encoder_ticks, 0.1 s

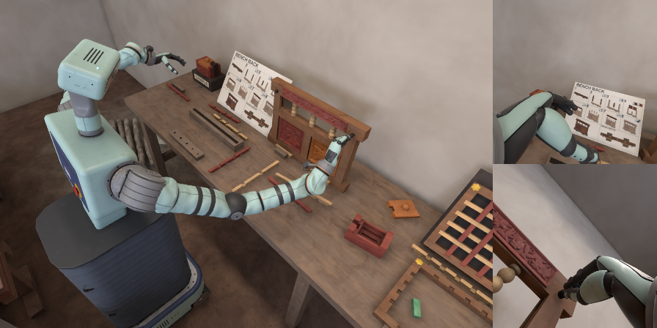R joints 53 24 31 49 -44 43 31, 742 -438 303, 100 0 1, -1 -1 100, 0, tips 13 34 105, 20 42 106, 6 42 106. L joints 24 78 7 119 82 -66 111, 540 328 340, 47 -67 -57, -82 -57 0, 69, tips 12 2 105, 20 -80 106, 5 -81 105. Torso joints 214. Base. Camera -43 -806 1001, 45 53 -72, 76 -66 0
2650,2327,2398,2603,1547,2532,2406,0,13,34,105,20,42,106,6,42,106,2317,2936,2133,3400,2982,1301,3316,69,12,2,105,20,-80,106,5,-81,105,214,0,0,2048

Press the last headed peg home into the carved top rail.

2670,2334,2399,2564,1546,2548,2387,0,13,38,104,19,40,105,5,40,105,2317,2937,2133,3400,2983,1301,3316,70,13,2,105,20,-80,106,5,-81,105,214,0,0,2048
